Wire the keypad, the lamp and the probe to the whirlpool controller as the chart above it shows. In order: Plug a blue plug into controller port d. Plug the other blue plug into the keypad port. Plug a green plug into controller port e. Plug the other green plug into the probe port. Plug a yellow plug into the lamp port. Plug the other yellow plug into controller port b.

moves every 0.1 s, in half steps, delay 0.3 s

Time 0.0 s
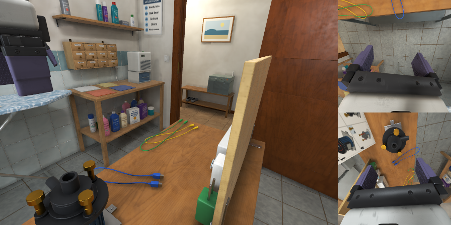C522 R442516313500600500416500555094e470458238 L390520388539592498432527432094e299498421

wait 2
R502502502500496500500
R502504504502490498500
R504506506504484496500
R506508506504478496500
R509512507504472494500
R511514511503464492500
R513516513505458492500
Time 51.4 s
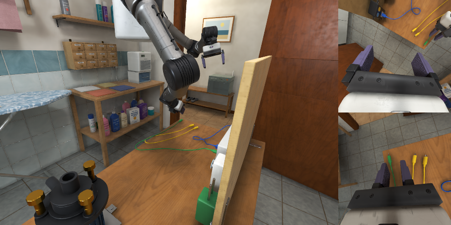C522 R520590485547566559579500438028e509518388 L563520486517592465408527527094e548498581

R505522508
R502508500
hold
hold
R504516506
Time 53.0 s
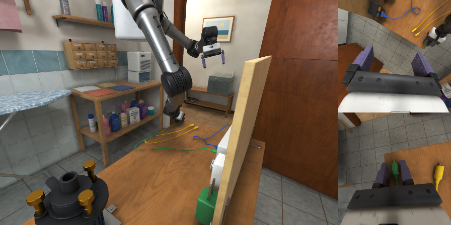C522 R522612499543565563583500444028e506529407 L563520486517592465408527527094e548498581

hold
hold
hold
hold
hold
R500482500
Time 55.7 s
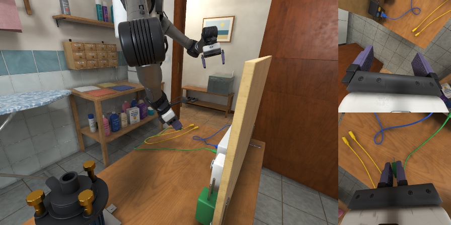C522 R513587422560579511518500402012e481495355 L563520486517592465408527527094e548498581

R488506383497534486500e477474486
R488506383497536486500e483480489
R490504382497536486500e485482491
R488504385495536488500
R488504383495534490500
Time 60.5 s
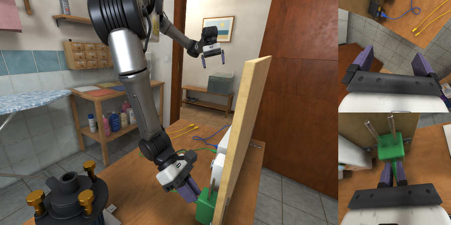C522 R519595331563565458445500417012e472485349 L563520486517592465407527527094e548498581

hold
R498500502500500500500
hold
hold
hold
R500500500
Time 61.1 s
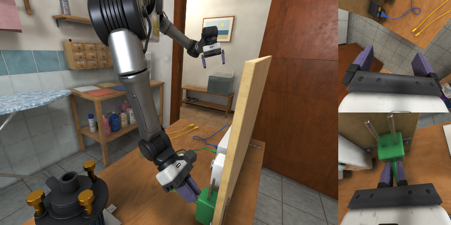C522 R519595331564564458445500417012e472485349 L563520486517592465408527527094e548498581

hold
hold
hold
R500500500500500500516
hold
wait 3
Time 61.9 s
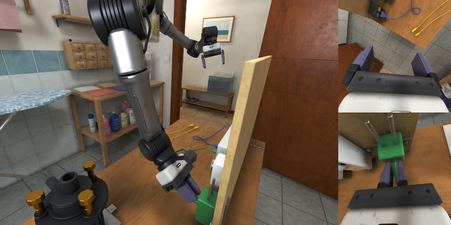C522 R519595331564564458445500417012e472485349 L563520486517592465408527527094e548498581

hold
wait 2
R485488511500500502500
R470476524
R471470550502498502500
R485472577502494500500
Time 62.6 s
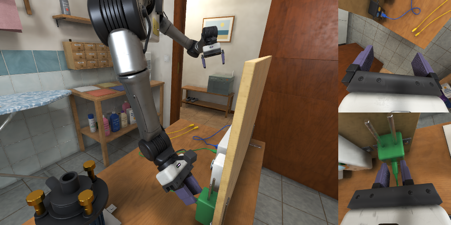C522 R519595331564564458445500417028e472485349 L563520486517592465408527527094e548498581

R503478600502486502500
R513486609502480504500
R522490615505472508500
R524492617505468512500
R522492615507466516500
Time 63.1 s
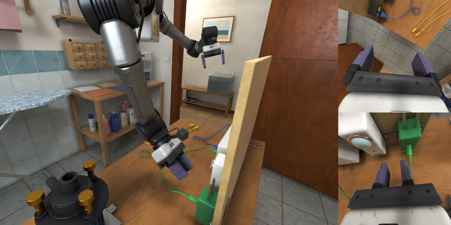C522 R515588349565566463450500413028e469480346 L563520486517592465407527527094e548498581

R520492615507466518500e524506504
R518494613505466518500e531512508
R520496615503466516500e535520512
R518500615503466512500e537526516
R520500617503464508500e542534521
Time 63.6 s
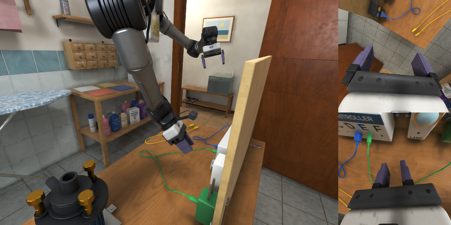C522 R521586379563576485477500403028e472481347 L563520486517592465408527527094e548498581

R520502615502466502500e546540527
R520502615502466494500
R520504613503466488500
R520506615503466486500
R522508615505466484500
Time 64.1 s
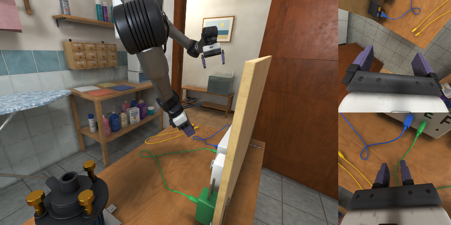C522 R526586410560580505508500400028e483488352 L563520486517592465408527527094e548498581

R522510615507466481500
R520512613507466483500e542548551
R518512613507468487500e546544557
R520510613505472492500e548542561
R519516609504476496500e547542565
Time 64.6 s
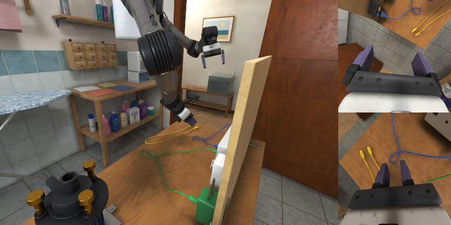C522 R532588440566570528538501408028e492502362 L563520486517592465408527527094e548498581

R520530591502484498500e539542568
R521544567e526538564
R517546539500498500500
R511540519
R506522506
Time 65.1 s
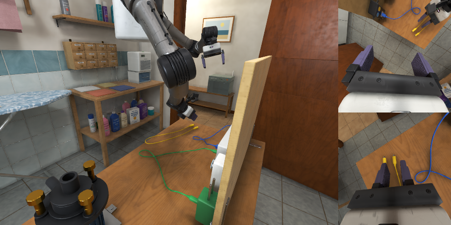C522 R537593467562565543557501418028e504514379 L563520486517592465408527527094e548498581

hold
hold
R500500498
hold
R495498492496498504500
R489494487493496511500
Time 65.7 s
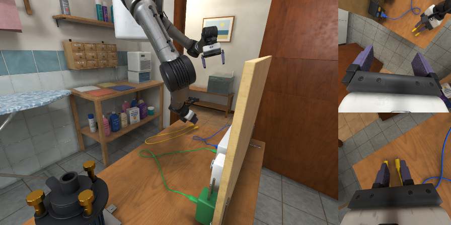C522 R540600471562565543557501418028e506519387 L563520486517592465408527527094e548498581

R485490479487494517500
R482492477483494521500
R487506483485494517500
R495520492491496511500
R498518498
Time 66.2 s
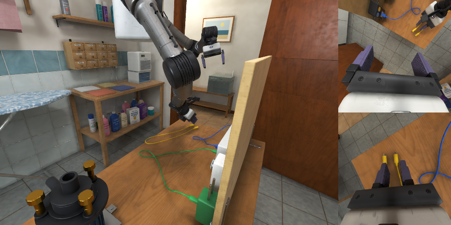C522 R537599467555573541559500420028e509515385 L563520486517592465408527527094e548498581

R500506500
hold
hold
R504496504502502498500
R507490508506504494500
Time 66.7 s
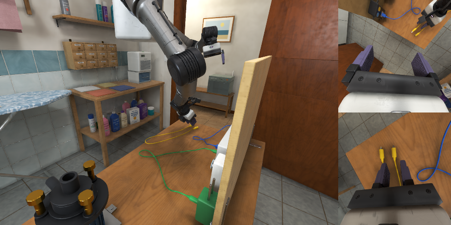C522 R536601466549579537561500421028e513513385 L563520486517592465408527527094e548498581

R509486509509504489500
R511486511511506485500
R515490513513506483500
R515496513513506483500
R513508511509504487500
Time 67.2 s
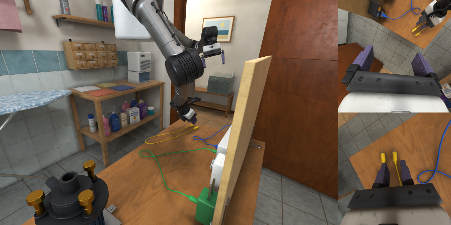C522 R538599467554574540559500419028e511514385 L563520486517592465408527527094e548498581

R509516509
hold
R502504502
hold
hold
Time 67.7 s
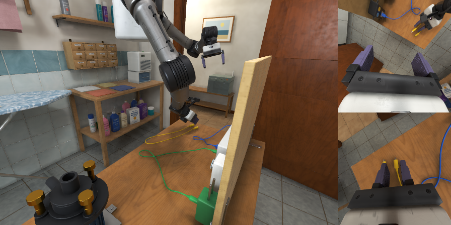C522 R541600470562565543556500417028e506519386 L563520486517592465407527527094e548498581

R504514504
R511530507
R513540509500500498500
R513540509
R511536507
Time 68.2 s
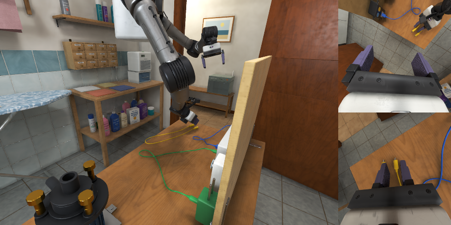C522 R541601470562565543556500417028e506520387 L563520486517592465408527527094e548498581

R508528505
R504516504
hold
R502500500
R502500498500500500472
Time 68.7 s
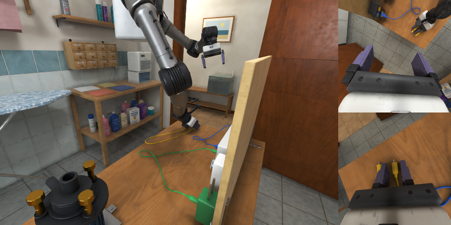C522 R544611472563565543556500417028e504525394 L563520486517592465408527527094e548498581

hold
hold
hold
hold
hold
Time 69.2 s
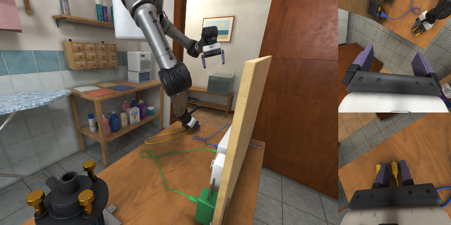C522 R545612472563565543556500417027e504525395 L563520486517592465408527527094e548498581

hold
hold
R500482500
R500460500
R500434498500502500500e522468466
R497416492500504500500e523460456
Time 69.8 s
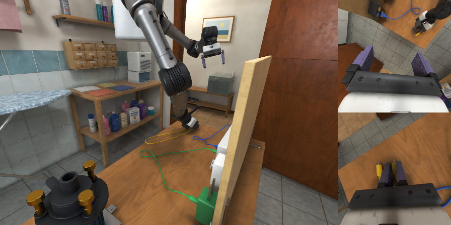C522 R545612472563565543556500417012e504525395 L563520486517592465408527527094e548498581

R494410472500512502500e510456445
R488416447498522504500
R480442419497528508500
R477470403495532510500
R479492395493534513500
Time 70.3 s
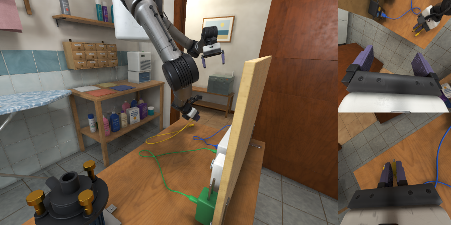C522 R544594470564565540553500415012e508517385 L563520486517592465408527527094e548498581

R479500395493534515500
R479504393495534516500
R477506391497534516500e465462454
R477504391499536512500e463460456
R478504389498536506500e459464459
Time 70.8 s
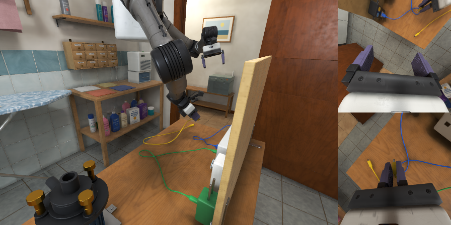C522 R538586446566573518527500404012e499507370 L563520486517592465408527527094e548498581

R476506389500536500500e453468463
R474508389500534494500
R475506391497534488500
R477508393497534486500
R477508397495534484500
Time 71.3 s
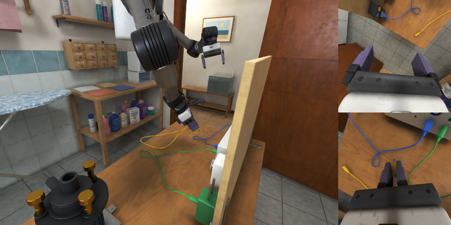C522 R532587417562579497495500400012e489498358 L563520486517592465407527527094e548498581

R479506397495532482500
R479506395495534484500
R479508391493534488500
R483510393495528492500e489484491
R491512400498520496500
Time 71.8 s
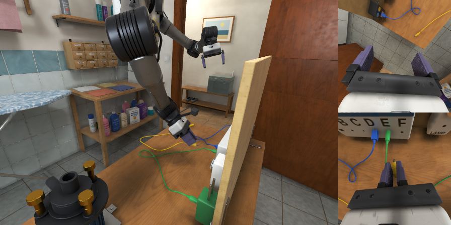C522 R526589390567570476466500406012e477493353 L563520486517592465408527527094e548498581

R510518417498514498500
R528524438
R536518463
R530506476
R517500487
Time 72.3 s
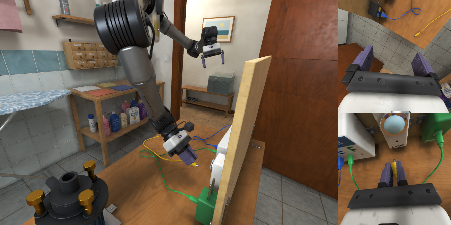C522 R523592363564565458445500416012e474490351 L563520486517592465408527527094e548498581

hold
hold
hold
hold
R504500498
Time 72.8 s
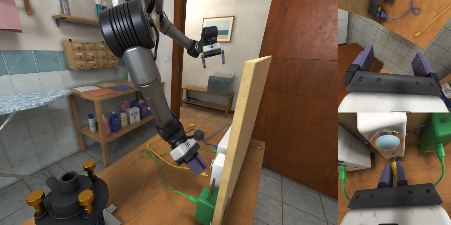C522 R529595357564565458445500417012e476491351 L563520486517592465408527527094e548498581

R508500495
R510500493
R510500493
R510500495
R510500495
R508500495
R508500493
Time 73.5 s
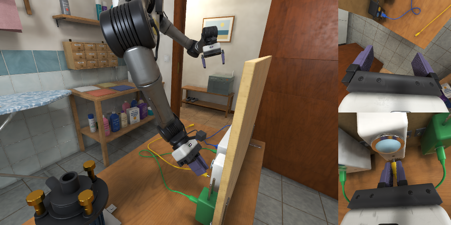C522 R530595356564565458445500417012e476491352 L563520486517592465408527527094e548498581

R510498493
R512498493500500498500
R513496491
R515496489
R519496489
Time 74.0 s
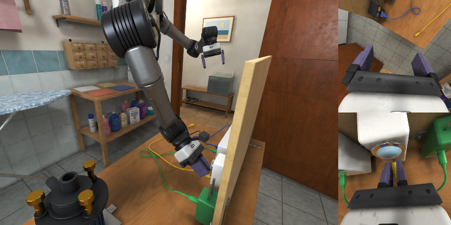C522 R533595355564565458445500417012e477491352 L563520486517592465408527527094e548498581

R519496487496500496500
R523494484
R525494482
hold
R519494487
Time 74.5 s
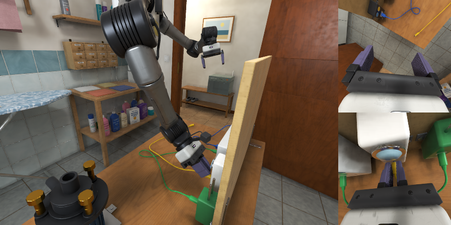C522 R533595354564565458445500417012e477490352 L563520486517592465407527527094e548498581

hold
hold
R513496491498502496500
R506498496
R500500500500502498500
R494500504500500500500
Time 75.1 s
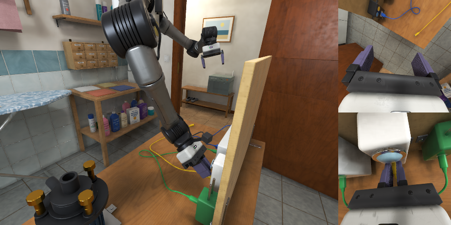C522 R534595354563565458445500416012e477490352 L563520486517592465407527527094e548498581

R492502505500500502500
hold
hold
R498500502500500500500
hold
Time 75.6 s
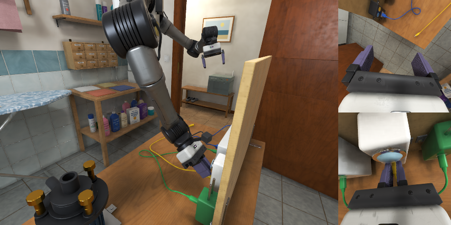C522 R534595354564564457444500417012e477491352 L564520486517592465408527527094e548498581

hold
hold
R500500500
hold
hold
hold
R500500500500500500516
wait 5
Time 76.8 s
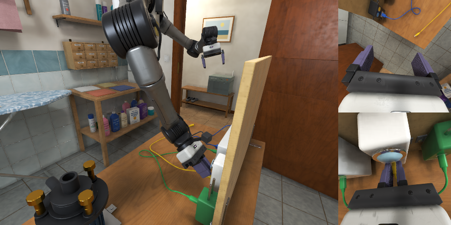C522 R534595354564564457444500417012e477491352 L563520486517592465408527527094e548498581

hold
hold
R485490509502500502500
R472478524
R467470546500498500500
R475470570500494500500
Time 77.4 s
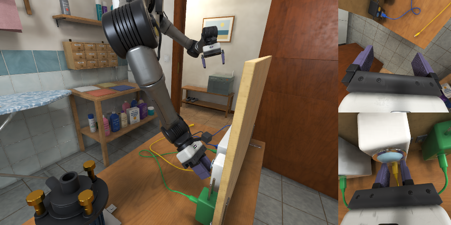C522 R534595354564564457444500417028e477491352 L563520486517592465408527527094e548498581

R488476591502486502500
R499484602502478504500
R503490606505472508500
R503492604505468512500
R503494598505466516500e522506506
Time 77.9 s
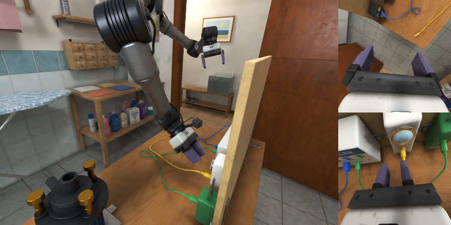C522 R528588368564566461448500414028e474488350 L563520486517592465408527527094e548498581

R503494596507466516500
R503496598505468516500
R501498600503468516500
R501498604503466514500
R501500606503464508500
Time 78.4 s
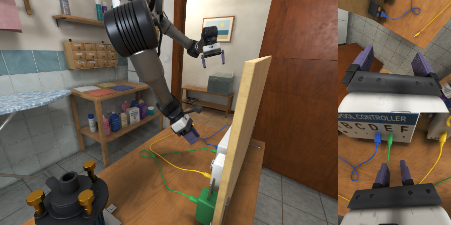C522 R529586394565574483474500403028e479490352 L563520486517592465408527527094e548498581

R501502608502464500500e540534531
R503502608502464496500
R505504604501466490500
R503506600503466486500
R501508598505468484500
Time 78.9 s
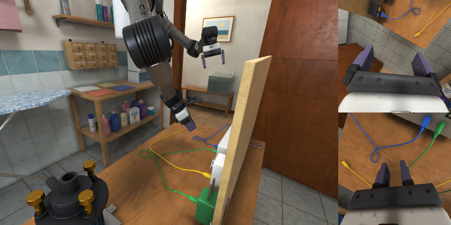C522 R529586422560580503505501400028e487498358 L563520486517592465408527527094e548498581

R503508598507468483500
R505508598507468483500
R503510600507468485500e531538550
R501514602505470490500e538536558
R503518602504474496500
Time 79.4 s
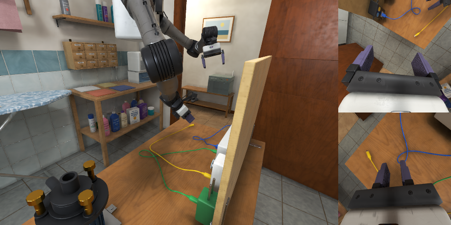C522 R530587446565573522532501405028e494509369 L563520486517592465407527527094e548498581

R508530586502484498500
R512544561502492500500
R512546533
R511536517
R506522506
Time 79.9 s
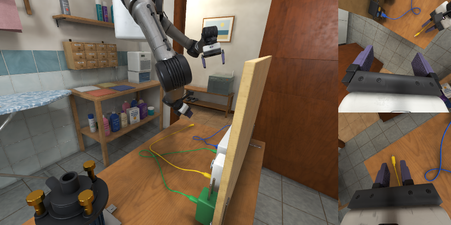C522 R532592474563565543556501417028e503519384 L563520486517592465408527527094e548498581

hold
hold
hold
R508514501498500500500
R516532503
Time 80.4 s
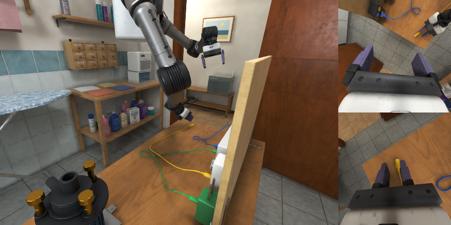C522 R534600479562565544557501418028e503524391 L563520486517592465408527527094e548498581

R519542507498500498500
R517542507
R513536507
R510530505
R506518504
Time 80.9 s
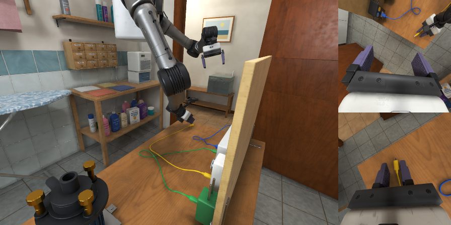C522 R537605479562565543557500418028e503525395 L563520486517592465408527527094e548498581

R502506500500502500500
hold
R500498500500500500472
R500500500
hold
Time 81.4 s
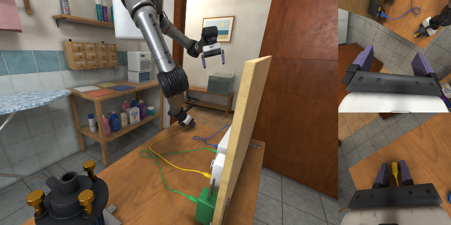C522 R539612481563565543557500418028e503528399 L563520486517592465408527527094e548498581

hold
hold
hold
hold
hold
